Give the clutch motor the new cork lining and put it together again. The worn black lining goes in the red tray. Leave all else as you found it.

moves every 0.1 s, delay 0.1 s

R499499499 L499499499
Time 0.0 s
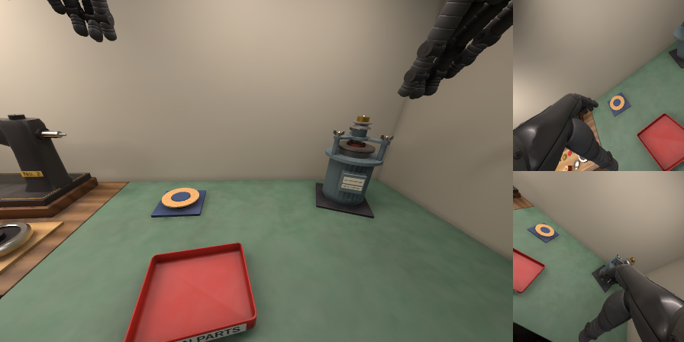C525 R548496297500600500486500599096t515488623i521606624m504606625r487607622l472604602e603504257 L452485308500600500514500401096t515512623i521394624m504394625r487393622l472396602e421497248 E492503

hold
Ri501500500r500489501l500498501
Ri502500500m501500500r500458494l502476507
Rm502500500r502436467l506446496 L500499498
Rm502500500r503448447l507438468
Ri501500500r502475456l504461454
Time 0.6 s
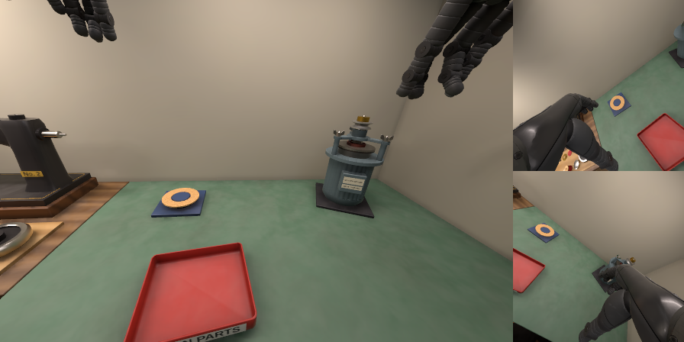C525 R548497297500600500486500599096t515488623i523605624m505606625r488564615l474579609e603504257 L452485308500600500514500401096t515512623i521394624m504394625r487393622l472396602e421497248 E492503

Rr501496478l502488462
hold
Rr500501495l501500494
R500499499 L499500499
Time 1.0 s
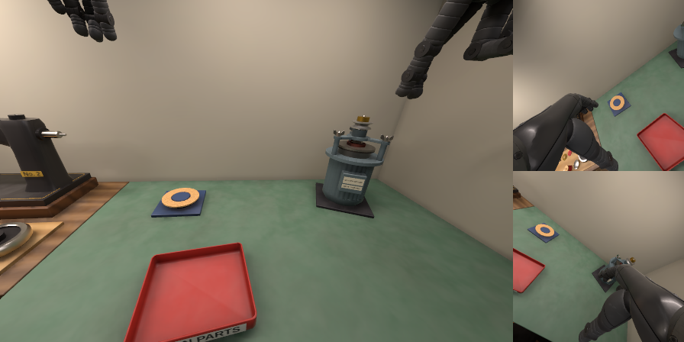C525 R548497297500600500486500599096t515488623i524605624m506606625r490539571l479539562e603504257 L452485308500600500514500401096t515512623i521394624m504394625r487393622l472396602e421497248 E492503

Rr500500498
R500500499r500500499e503498500 Le496499501
Re504497499
Re505495498 Le493496500
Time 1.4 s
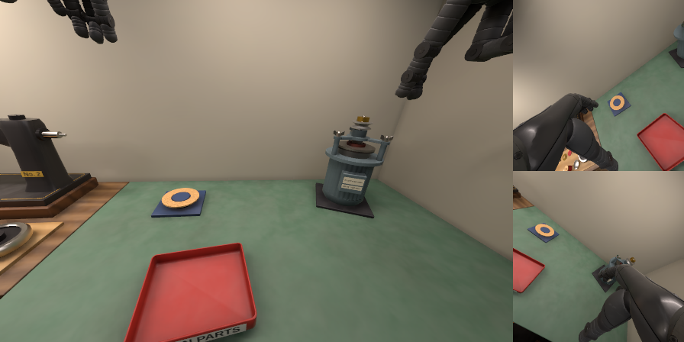C524 R548497298500600500486500599096t515488623i524605624m506606625r490540567l479539560e604505258 L452485308500600500514500401096t515512623i521394624m504394625r487393622l472396602e420497249 E492503

Re505495498 L499501499e492497500
Re506493497 Le491495499
R499500500e507492497 L499501500e490494499
Re508491496 Le490493499
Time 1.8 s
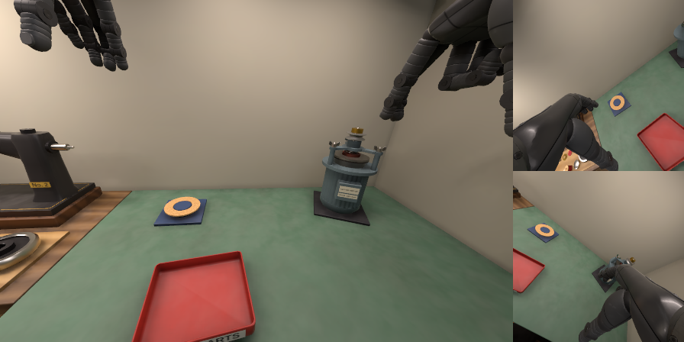C523 R548503302500600500486500599096t515488623i524605624m506606625r490540567l479539560e605508260 L451491312500600500514500401096t515512623i521394624m504394625r487393622l472396602e416501252 E492503

Re508490495 Le490492498
Re509490494 Le490491497
Re509489494 Le490490497
R499500499e509487494 Le489490496
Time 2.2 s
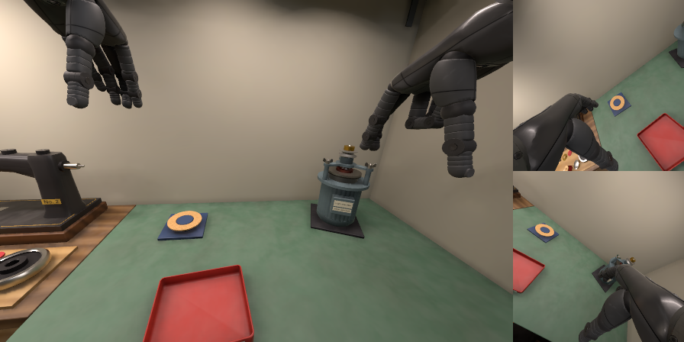C520 R547513308500600500486500599096t515488623i524605624m506606625r490540567l479539560e608514265 L450501318500600500514500401096t515512623i521394624m504394625r487393622l472396602e412507257 E492503

Re509487493 Le489489496
Re509486492 Le490488495
Re508486492 Le491488495
Re508486493 Le491488495
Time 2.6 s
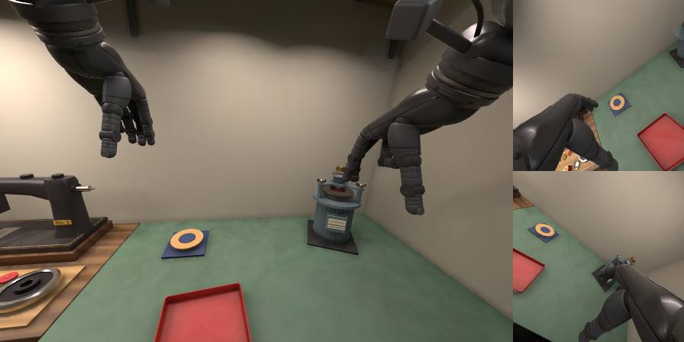C516 R545525316500600500486500599096t515488623i524605624m506606625r490540567l479539560e610520270 L449513326500600500514500401096t515512623i521394624m504394625r487393622l472396602e406515262 E492503

Re508485493 Le491488494
Re508484492 Le492487494
Re507484492 Le492487494
Re507485493 Le493487494
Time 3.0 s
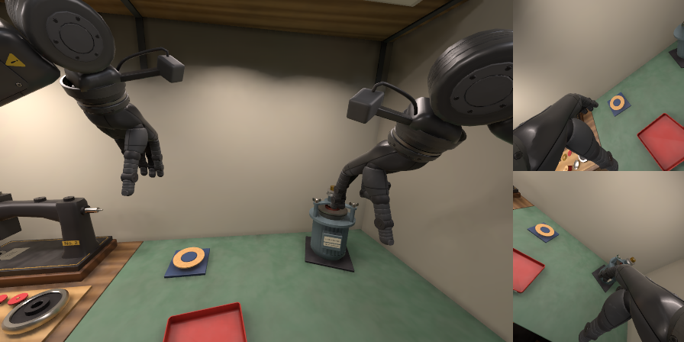C513 R544537324500600500486500599096t515488623i524605624m506606625r490540567l479539560e612527275 L447525334500600500514500401096t515512623i521394624m504394625r487393622l472396602e401522268 E492503

R500499499e506485494 Le493487494
Re506484494 Le494487494
Re506484493 Le494487494
Re505485494 Le494487495
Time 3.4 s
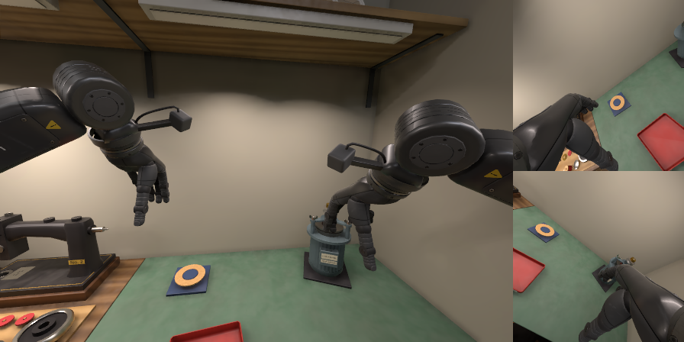C510 R543548331500600500486500599096t515488623i524605624m506606625r490540567l479539560e614532279 L446537341500600500514500401096t515512623i521394624m504394625r487393622l472396602e398528272 E492503

Re505485495 Le495487495
Re504484495 Le495486495
Re504484495 L500499498e495487495
Re504484495 Le495487495
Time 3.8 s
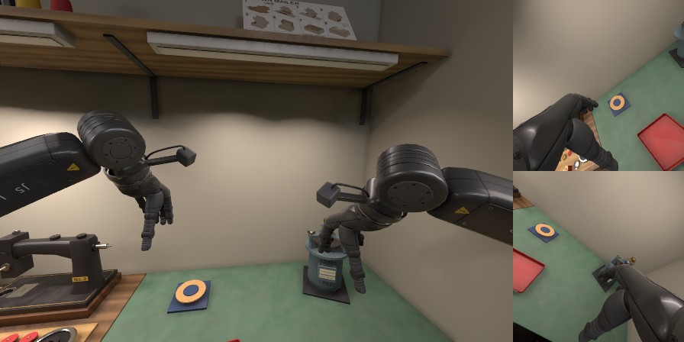C508 R542559337500600500486500599096t515488623i524605624m506606625r490540567l479539560e615536283 L445547347500600500514500401096t515512623i521394624m504394625r487393622l472396602e395533276 E492503

R500498498e504485496 Le496487496
Re504485496 Le496487496
Re503485497 Le496487497
Re503484497 L499498499e496487497
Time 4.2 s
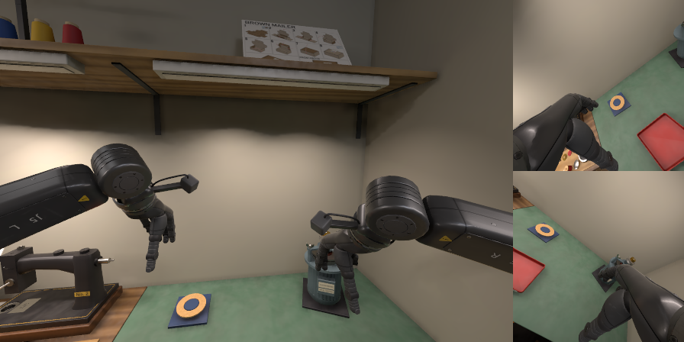C506 R542569341500600500486500599096t515488623i524605624m506606625r490540567l479539560e616540285 L445557351500600500514500401096t515512623i521394624m504394625r487393622l472396602e392538278 E492503

Re503484498 Le496487497
Re502487498 Le496489497
Re501490499 L500499498e497491498
Re501491499 Le498493498
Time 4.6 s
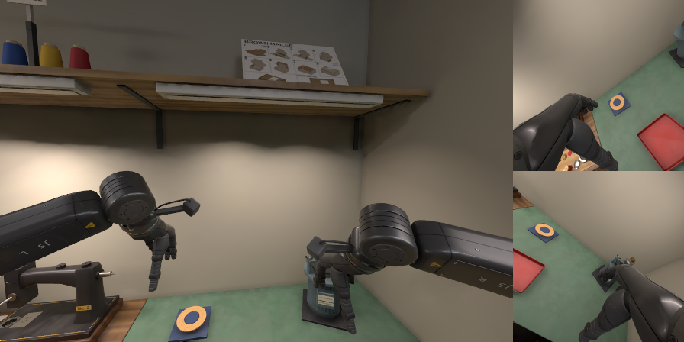C505 R541578344500600500486500599096t515488623i524605624m506606625r490540567l479539560e616544287 L444566354500600500514500401096t515512623i521394624m504394625r487393622l472396602e390542280 E492503

R499497499e501492499 Le498493499
Re501493500 Le498494499
hold
L499498499
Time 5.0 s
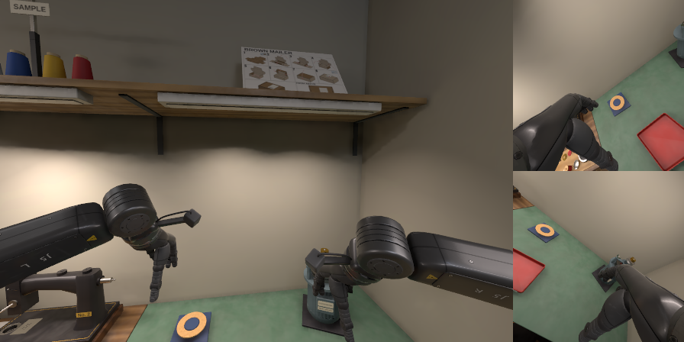C504 R541583345500600500486500599096t515488623i524605624m506606625r490540567l479539560e616545288 L444571355500600500514500401096t515512623i521394624m504394625r487393622l472396602e390545281 E492503

Re500497499 Le500498499
hold
L500497498
hold
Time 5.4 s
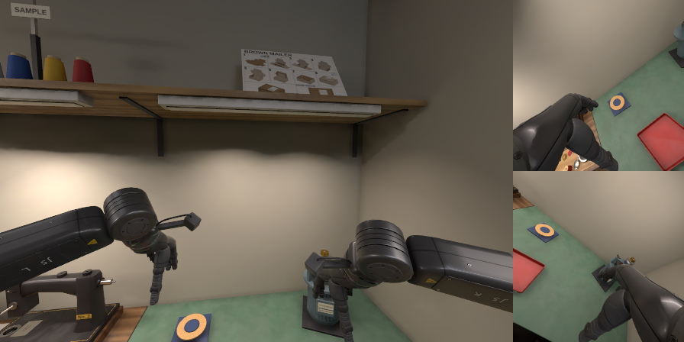C504 R541584345500600500486500599096t515488623i524605624m506606625r490540567l479539560e617545288 L444572355500600500514500401096t515512623i521394624m504394625r487393622l472396602e389545281 E492503

hold
hold
B502499506
B506497519
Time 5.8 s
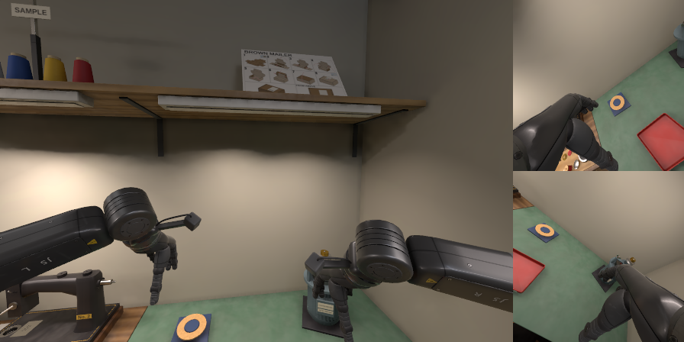C504 R541584345500600500486500599096t515488623i524605624m506606625r490540567l479539560e617545288 L444572355500600500514500401096t515512623i521394624m504394625r487393622l472396602e389545281 E492503

B511495535
B516493549
B520492560
B522491566
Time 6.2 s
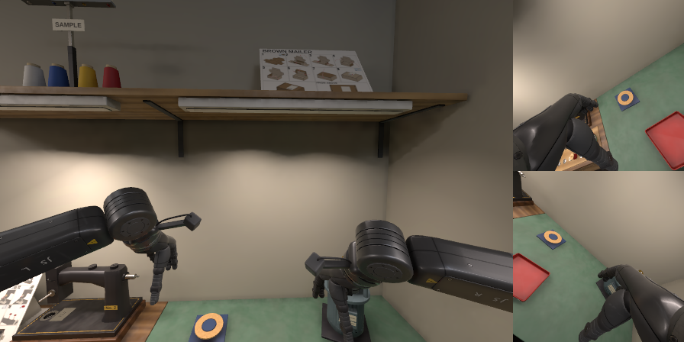C504 R541584346500600500486500599096t515488623i524605624m506606625r490540567l479539560e617545285 L444572356500600500514500401096t515512623i521394624m504394625r487393622l472396602e390545283 E492503

B523490569
B522490569
B521492565
B518493556
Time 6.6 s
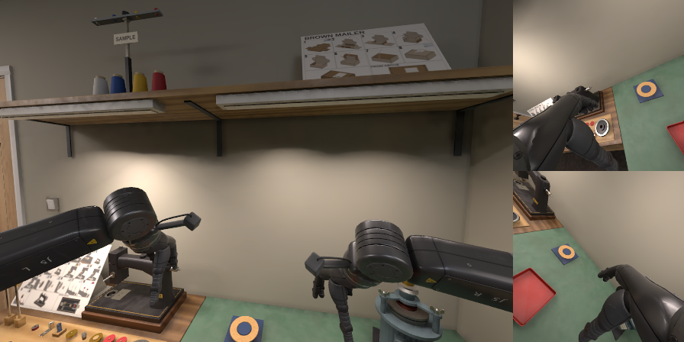C504 R541584345500600499486501599096t515488623i524605624m506606625r490540567l479539560e617545284 L444572355500600500514500401096t515512623i521394624m504394625r487393622l472396602e390545282 E492503

B514494545
B509495531
B505498515
hold
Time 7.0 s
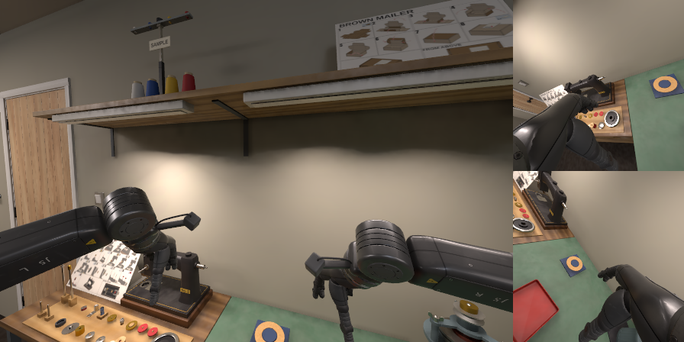C504 R541584345500600499486501599096t515488623i524605624m506606625r490540567l479539560e617545286 L444572355500600500514500401096t515512623i521394624m504394625r487393622l472396602e390545280 E492503

hold
hold
hold
hold
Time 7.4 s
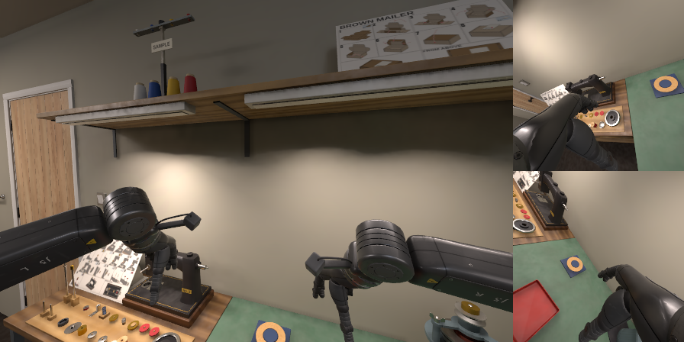C504 R541584345500600500486500599096t515488623i524605624m506606625r490540567l479539560e617545288 L444572355500600500514500401096t515512623i521394624m504394625r487393622l472396602e389545281 E492503

hold
hold
hold
hold
